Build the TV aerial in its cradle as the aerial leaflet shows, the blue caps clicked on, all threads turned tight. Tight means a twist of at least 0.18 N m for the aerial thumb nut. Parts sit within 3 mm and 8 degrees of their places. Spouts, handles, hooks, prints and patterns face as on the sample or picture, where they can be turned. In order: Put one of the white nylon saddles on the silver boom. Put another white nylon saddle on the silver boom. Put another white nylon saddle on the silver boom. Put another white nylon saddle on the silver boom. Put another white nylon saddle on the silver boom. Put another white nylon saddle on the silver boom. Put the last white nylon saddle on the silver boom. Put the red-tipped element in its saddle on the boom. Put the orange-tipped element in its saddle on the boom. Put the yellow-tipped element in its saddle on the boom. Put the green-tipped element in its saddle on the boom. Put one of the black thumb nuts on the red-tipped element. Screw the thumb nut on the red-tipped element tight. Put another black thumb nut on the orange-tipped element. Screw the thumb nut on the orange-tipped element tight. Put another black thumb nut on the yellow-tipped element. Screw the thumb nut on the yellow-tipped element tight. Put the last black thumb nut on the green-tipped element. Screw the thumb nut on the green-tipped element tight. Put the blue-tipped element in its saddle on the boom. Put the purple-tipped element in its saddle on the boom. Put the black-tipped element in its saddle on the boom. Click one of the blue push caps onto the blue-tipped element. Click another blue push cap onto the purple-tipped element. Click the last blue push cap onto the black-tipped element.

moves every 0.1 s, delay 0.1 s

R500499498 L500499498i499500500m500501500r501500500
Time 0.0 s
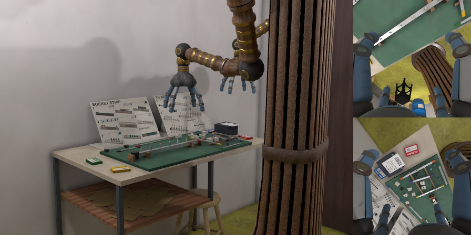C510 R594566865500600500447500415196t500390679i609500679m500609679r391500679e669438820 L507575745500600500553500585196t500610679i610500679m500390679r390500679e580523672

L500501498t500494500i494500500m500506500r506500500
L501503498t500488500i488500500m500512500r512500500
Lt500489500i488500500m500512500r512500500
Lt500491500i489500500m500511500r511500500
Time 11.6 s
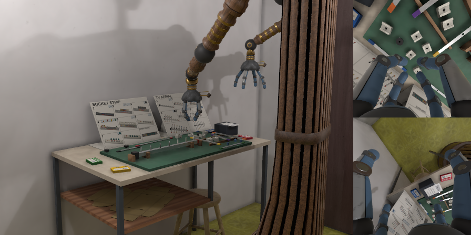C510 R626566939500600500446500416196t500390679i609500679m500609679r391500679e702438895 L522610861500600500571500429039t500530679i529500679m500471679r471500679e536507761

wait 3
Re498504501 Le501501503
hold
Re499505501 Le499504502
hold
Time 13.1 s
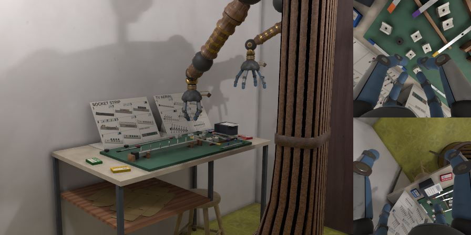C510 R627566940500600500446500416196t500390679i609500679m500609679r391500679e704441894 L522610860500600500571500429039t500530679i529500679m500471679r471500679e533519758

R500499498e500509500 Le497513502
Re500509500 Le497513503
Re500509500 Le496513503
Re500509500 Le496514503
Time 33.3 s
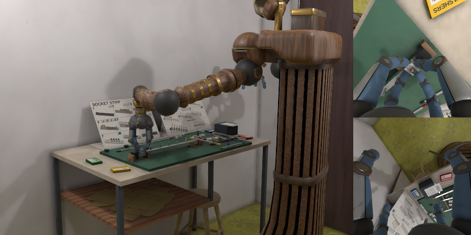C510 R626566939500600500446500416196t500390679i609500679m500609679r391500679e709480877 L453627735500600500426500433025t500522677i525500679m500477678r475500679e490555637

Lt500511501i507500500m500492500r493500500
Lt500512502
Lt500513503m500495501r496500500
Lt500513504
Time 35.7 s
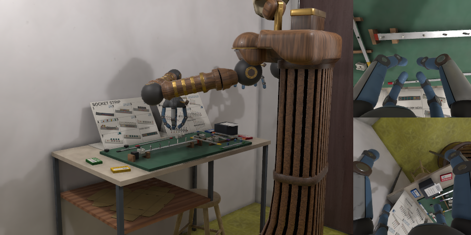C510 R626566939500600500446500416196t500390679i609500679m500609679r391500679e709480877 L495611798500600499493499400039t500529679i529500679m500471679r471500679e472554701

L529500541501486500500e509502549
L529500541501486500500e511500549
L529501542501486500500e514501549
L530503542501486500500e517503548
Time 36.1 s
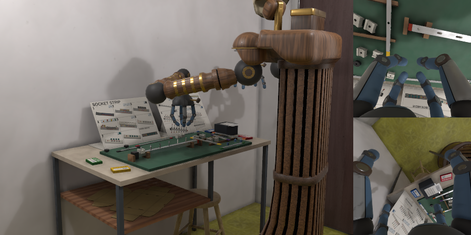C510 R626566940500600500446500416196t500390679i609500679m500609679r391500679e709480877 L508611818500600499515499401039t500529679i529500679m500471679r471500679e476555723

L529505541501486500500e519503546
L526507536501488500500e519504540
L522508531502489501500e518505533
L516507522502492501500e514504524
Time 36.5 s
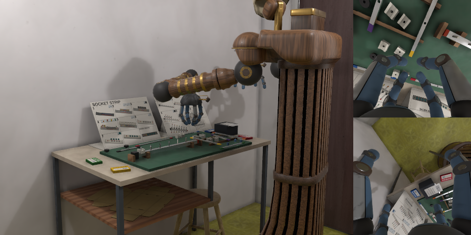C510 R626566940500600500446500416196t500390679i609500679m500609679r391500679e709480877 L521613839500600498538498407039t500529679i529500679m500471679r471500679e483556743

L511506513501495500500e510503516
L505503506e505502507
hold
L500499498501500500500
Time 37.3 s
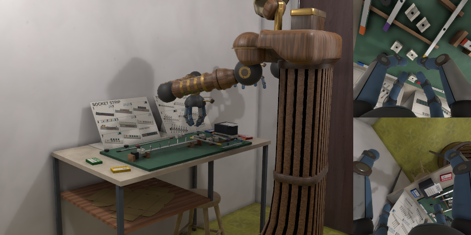C510 R626566939500600500446500416196t500390679i609500679m500609679r391500679e709480877 L526617847500600500546500411039t500529679i529500679m500471679r471500679e488557750

L501527498
L501531498e504513499
L501528498
L501522499501501500500
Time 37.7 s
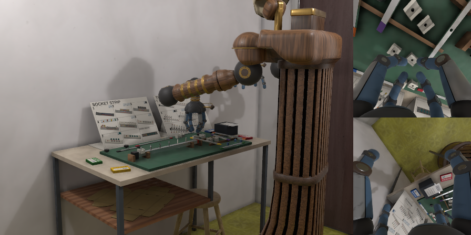C510 R626566939500600500446500416196t500390679i609500679m500609679r391500679e709480877 L527628846500600499546500411039t500529679i529500679m500471679r471500679e489563749

L500516499
L500511498t500497500i498500500m500503500r502500500
L498505499t500491500i492500500m500508500r508500500
L497500500t500489500i489500500m500511500r511500500
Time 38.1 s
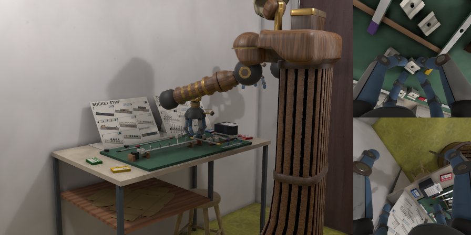C510 R626566939500600500446500416196t500390679i609500679m500609679r391500679e709480877 L527635847500600500545500411039t500529679i529500679m500471679r471500679e490567748

Lt500496498i495500498m500505498r505500498
L499499499t500494496i490501494m500510495r511501494
Lt500490493i483501490m500515491r517501490
Lm500515492
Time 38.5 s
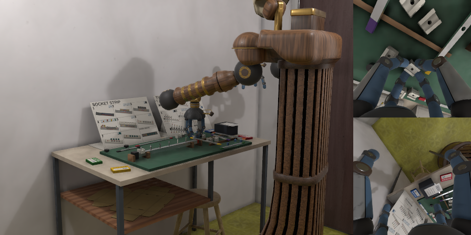C510 R626566939500600500446500416196t500390679i609500679m500609679r391500679e709480877 L526636847500600500545500411025t500522678i524500679m500478678r476500679e490567748

Lm500514492
Lr516500491
L500498498
Lm500513493
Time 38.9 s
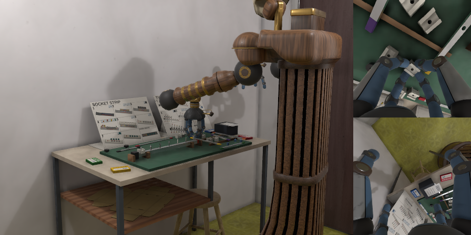C510 R626566939500600500446500416196t500390679i609500679m500609679r391500679e709480877 L526636847500600500545500411023t500522678i523500678m500479678r477500678e490567748

hold
hold
L501489499
L500477498500501500500
L497466493500506500500e493482500
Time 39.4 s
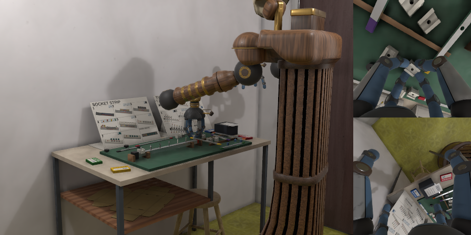C510 R626566939500600500446500416196t500390679i609500679m500609679r391500679e709480877 L526634847500600500545500411023t500522678i523500678m500479678r477500678e490566748

L493460486500511500500e488476494
L486461476500514500500
L480468466500515500500
L475478459499515500500i483500491r516501492
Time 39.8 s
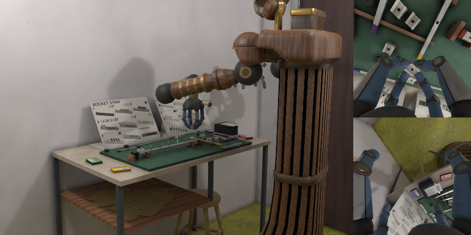C510 R626566940500600500446500416196t500390679i609500679m500609679r391500679e709479877 L522619841499600501532501405023t500522678i523500678m500479678r477500678e484558744

L473486456499515499500e482492460
L473493454499515499500e483493456
L473497453499515500500
L473499453499516500500
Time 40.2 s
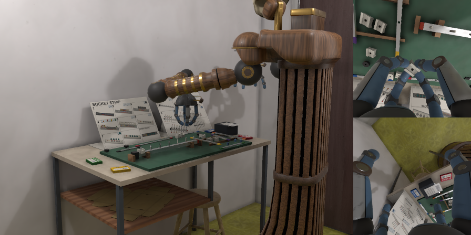C510 R626566939500600500446500416196t500390679i609500679m500609679r391500679e709480877 L511612823500600501509501400023t500522678i523500678m500479678r477500678e476554724

L472499454499515500500e491498452
L472500454499515500500e493496452
L472500454499515500500e496496452
L472500454499515500500e498495452
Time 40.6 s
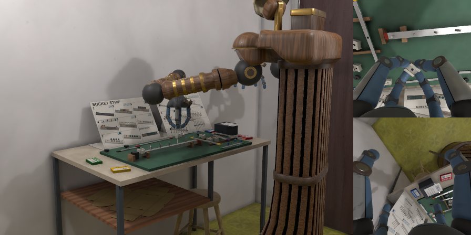C510 R626566939500600500446500416196t500390679i609500679m500609679r391500679e709480877 L499612803500600501485501401023t500522678i523500678m500479678r477500678e472554702

L472499454499515500500
L473499454499515500500
L473500454499515500500
L473501455500514500500i483501491m500512494r516502491e508494454
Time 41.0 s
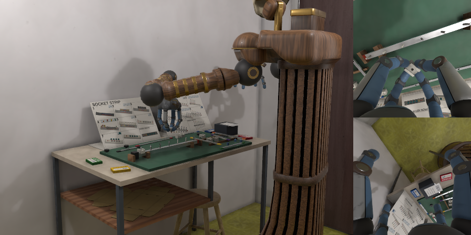C510 R626566939500600500446500416196t500390679i609500679m500609679r391500679e709480877 L489612785500600501465500406023t500522678i523500678m500479678r477500678e473552679

L473501455500514500500
L473503454499515500500
L473505455499515500500
L475507460500513501500e513496465
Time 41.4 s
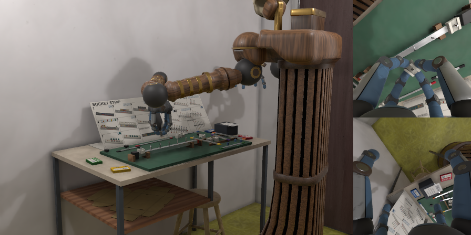C510 R626566939500600500446500416196t500390679i609500679m500609679r391500679e709480877 L475613762500600501442501418023t500522678i523500678m500479678r477500678e478551658

L479508465500511501500
L485508474499509500500
L491506483499506500500
L496504492
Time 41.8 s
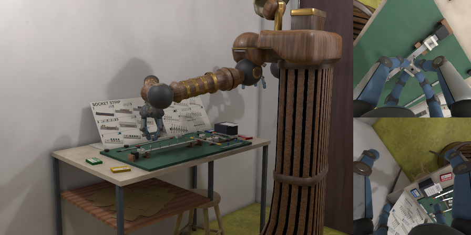C510 R626566939500600500446500416196t500390679i609500679m500609679r391500679e709480877 L466616747500600500429500430023t500522678i523500678m500479678r477500678e484550644

L499501497
hold
hold
L500500499
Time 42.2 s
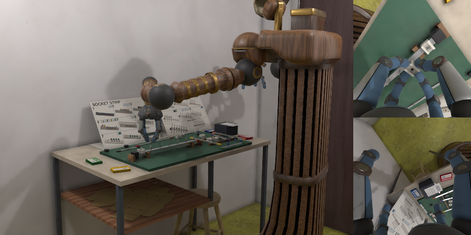C510 R626566939500600500446500416196t500390679i609500679m500609679r391500679e709480877 L465617745500600500427500431023t500522678i523500678m500479678r477500678e485550643

L500503499500501500500
L501505499
L501505499501501500500
L500505499
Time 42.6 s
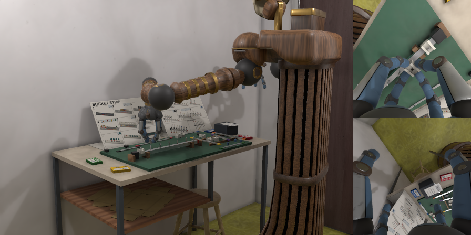C510 R626566939500600500446500416196t500390679i609500679m500609679r391500679e709480877 L465619746500600500427500432023t500522678i523500678m500479678r477500678e485551643

L500505498500501501500
L500505499
L501505499
L501505499i482502490m500511494
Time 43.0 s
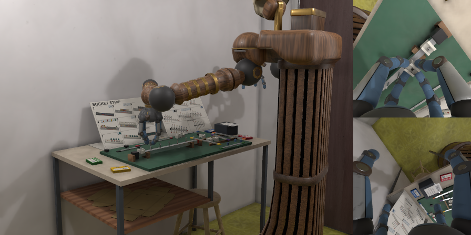C510 R626566939500600500446500416196t500390679i609500679m500609679r391500679e709480877 L465621746499600500426500433023t500522678i523500678m500479678r477500678e485552643

L500505499
L500505499
L500505499
L500505499
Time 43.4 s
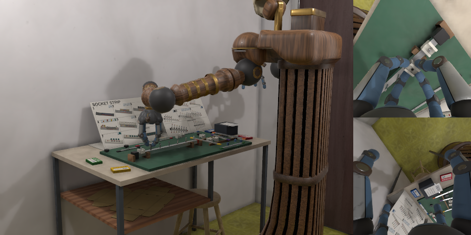C510 R626566939500600500446500416196t500390679i609500679m500609679r391500679e709480877 L465623746499600500426500433023t500522678i523501678m500479677r477500678e486554643

L501505499
L501505498
L500506498
L500505499
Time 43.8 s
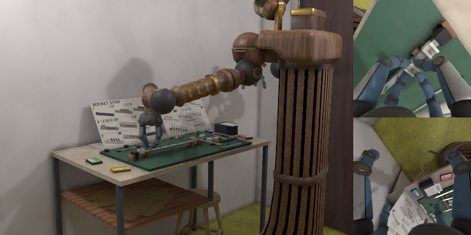C510 R626566939500600500446500416196t500390679i609500679m500609679r391500679e709480877 L465626746499600500426500433023t500522678i523501678m500479677r477500678e486555643

L500505499
L500504499t500494497i489501495m500506497r510501495e499499501
L501502499t500499499i498500499m500501499r502500499
Lt500501500i501500500m500499500r499500500
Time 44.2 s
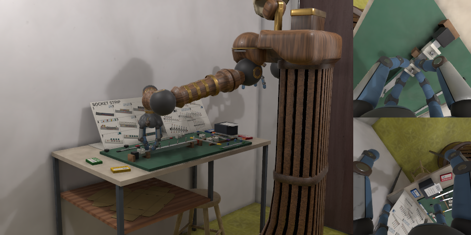C510 R626566939500600500446500416196t500390679i609500679m500609679r391500679e709480877 L465628746499600500426500433023t500522678i523501678m500479678r477500678e486556643

Lt500501500i501500500m500499500r499500500
Lt500502500i502500500m500498500r498500500
Lt500502500i502500500m500498500r498500500
Lt500507500i506500500m500493500r494500500
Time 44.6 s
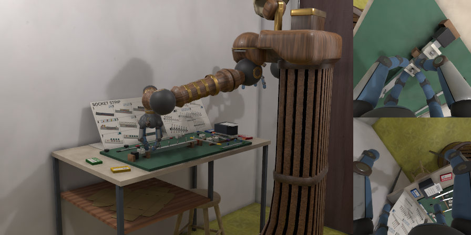C510 R626566939500600500446500416196t500390679i609500679m500609679r391500679e709480877 L465629746499600500426499433028t500524678i525500679m500477678r475500678e486556643

Lm500493500
Lm500494501
L500500498m500496501
hold
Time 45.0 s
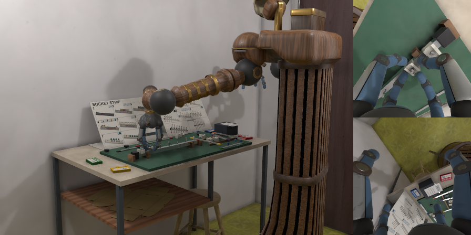C510 R626566939500600500446500416196t500390679i609500679m500609679r391500679e709480877 L465628746499600500426500433041t500531678i531500678m500471678r469500678e486556643

hold
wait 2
Lm500498500
L500501500m500498500
Lm500498501
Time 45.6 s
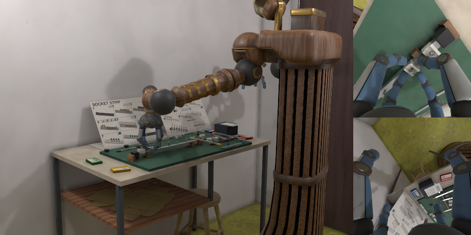C510 R626566939500600500446500416196t500390679i609500679m500609679r391500679e709480877 L465629745499600500426500433043t500531678i531500679m500469678r469500678e486556643

hold
Lt500501500
Lt500501501
L501500499
Lt500501501
L501496499
L501488499m500497501
L502477501t500499500i499500500m500501500r501500500
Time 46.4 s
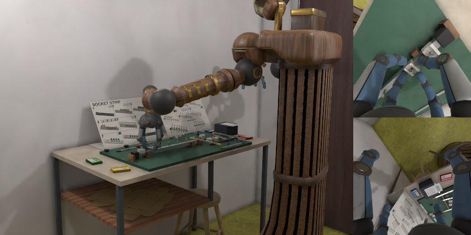C510 R626566939500600500446500416196t500390679i609500679m500609679r391500679e709480877 L465628746499600500426500433044t500532679i531500679m500468679r469500678e486555643

L506467507500501500500t500493497i491500496m500510496r509500496
L513465517t500498500i500500501m500502500r500500501
L521474529500502499500t500496499i496500499m500505498r504500499e484487528
L527485539500502499500t500491496i488500495m500512494r512500495e482492538
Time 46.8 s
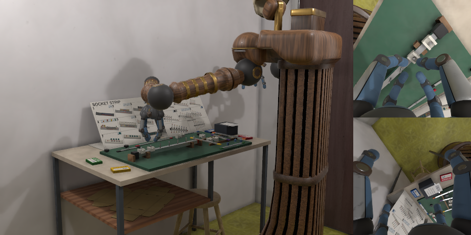C510 R626566939500600500446500416196t500390679i609500679m500609679r391500679e709480877 L467617748499600500425499434036t500528678i527500677m500472677r473500677e483550646

L530492542500502500500t500501501i501500501m500499501r499500501e483497545
L531495542500502500500m500495503e485499546
L531497542500502500500t500506503
L530499542501502500500
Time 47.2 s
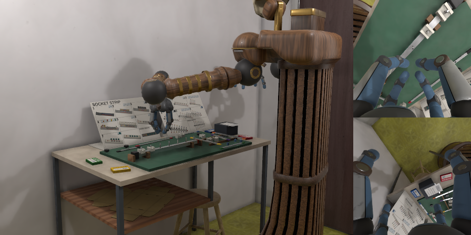C510 R626566940500600500446500416196t500390679i609500679m500609679r391500679e709480877 L478611766499600500423499436029t500525677i523500677m500476676r477500676e475547664

L530500542501502499500
L530500542501502499500e495502551
L530499542501502500500e497499551
L530499542501502500500e499499550
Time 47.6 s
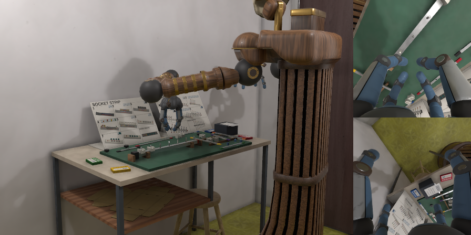C510 R626566939500600500446500416196t500390679i609500679m500609679r391500679e709480877 L491611785500600499422500438038t500529679i529500679m500471679r471500679e471548686

L530500542501502500500
L530499542501502500500
L531499541501502500500
L530500541501502500500e510499551
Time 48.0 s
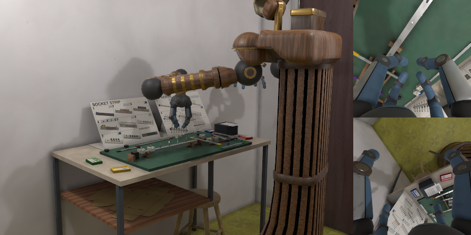C510 R626566940500600500446500416196t500390679i609500679m500609679r391500679e709480877 L506611808500600500419500441038t500529679i529500679m500471679r471500679e472548709

L530500542501502500500e513497552
L530499542501502500500e515499549
L530500541501502500500e518498549
L530501541501502500500e520499547
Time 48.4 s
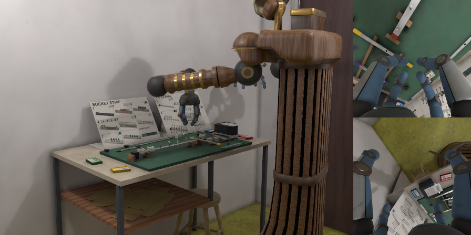C510 R626566940500600500446500416196t500390679i609500679m500609679r391500679e709480877 L519611827500600499418499443038t500529679i529500679m500471679r471500679e477547732

L530503542501502500500e523499547
L529505540501502500500
L525507535501502500500
L521508528502502500500
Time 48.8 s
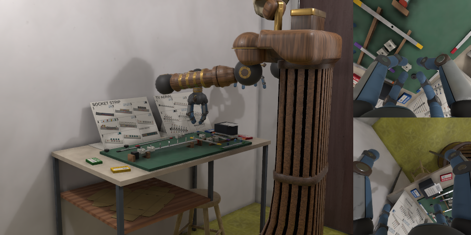C510 R626566939500600500446500416196t500390679i609500679m500609679r391500679e709480877 L530612844500600499416499446038t500529679i529500679m500471679r471500679e487547753

L514507520
L508505511
L504503504
hold
